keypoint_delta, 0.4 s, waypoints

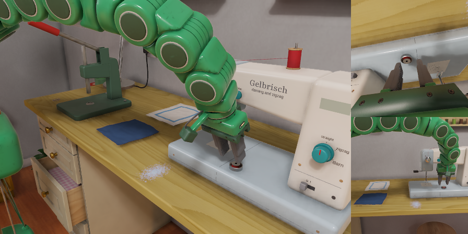R 131 323 577, 30 91 28, -69 0 72, 35. Camera 1217, 0 38 93, 100 0 0

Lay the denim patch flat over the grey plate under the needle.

R442487526502499499503499500
